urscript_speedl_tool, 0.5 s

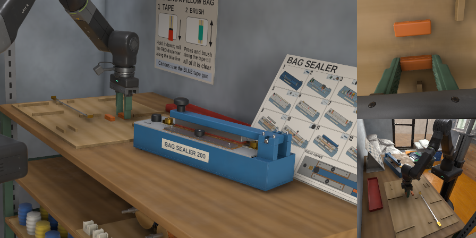R -159 435 1831, 0 100 1, -54 -1 84, 43. Base. Camera 461, 1 24 97, 100 -4 0

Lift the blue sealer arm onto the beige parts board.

speedl(in_tool([0.000, -0.003, 0.000, 0.01, 0.01, 0.00]), a=5)
rq_move(120)
set_base([0.000, 0.000, 0.000])
